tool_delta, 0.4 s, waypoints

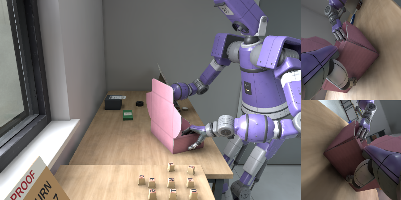R 89 546 1202, -37 85 -37, 39 -23 -89, 4, tips 15 39 122, 20 58 125, 4 59 126, -12 63 121. L 191 542 971, -53 85 -3, 39 21 -90, 27, tips 16 -33 123, 21 -76 125, 4 -74 125, -13 -73 122. Base. Camera 569, 1 31 95, 100 -2 0

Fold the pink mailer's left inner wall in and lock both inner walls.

R501498504500498500496t504527487i500485494m500487494r500497499 L499506503503500497481t501492498i500510498m500510498r500503500 B500500500
